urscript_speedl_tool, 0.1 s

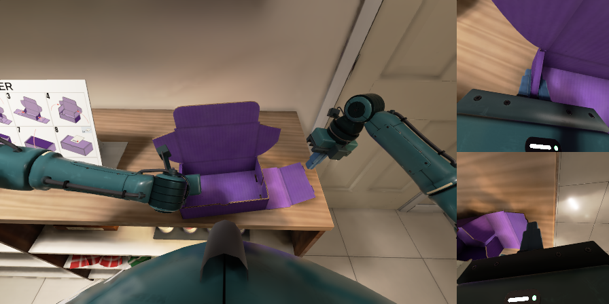R 243 473 381, -28 96 1, 96 27 10, 0. L -130 496 333, -8 78 63, 99 1 12, 9. Base. Head -1 48. Camera 524, 0 74 67, 100 0 0

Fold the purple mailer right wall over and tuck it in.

speedl(in_tool([-0.008, 0.042, 0.109, 0.38, 0.04, -0.01]), a=5) # right
rq_move(255) # right
speedl(in_tool([0.000, 0.000, 0.000, 0.00, 0.00, 0.00]), a=5) # left
rq_move(255) # left
set_base([0.000, 0.000, 0.00])
set_head([0.00, 0.00])
